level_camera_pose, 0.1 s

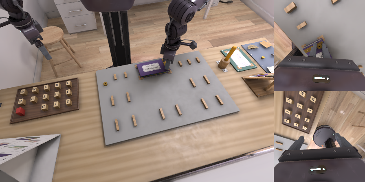R -422 446 509, 0 100 0, -67 0 74, 110. L 146 573 524, 0 100 0, -33 0 -95, 18. Base. Camera 629, -2 84 54, 100 2 0
R394611377500600500433500574110 L536643381500600500467500405018 B500500500

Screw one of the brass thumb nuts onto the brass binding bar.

L536643381500600500441500419030
